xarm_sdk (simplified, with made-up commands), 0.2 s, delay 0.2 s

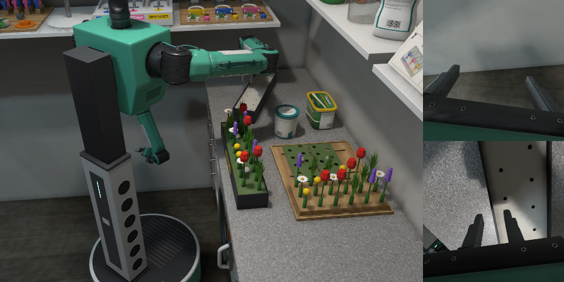R 723 -129 1018, 11 4 -99, 30 -95 0, 34. L 331 287 586, 24 86 -44, 59 -49 -64, 110. Base. Camera -894 -1175 1939, 65 52 -56, 62 -79 -2
right.set_servo_cartesian([723.0, -129.1, 1018.5, -179.9, -6.9, 17.7])
right.set_gripper_position(260)
left.set_servo_cartesian([330.6, 287.2, 586.2, -124.7, -38.7, 8.2])
left.set_gripper_position(850)
base.move(0.0, 0.0, 0.0)

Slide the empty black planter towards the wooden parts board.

right.set_servo_cartesian([739.5, -113.0, 1019.7, -180.0, -7.5, 17.7])
left.set_servo_cartesian([330.4, 286.7, 586.3, -124.6, -38.7, 8.1])
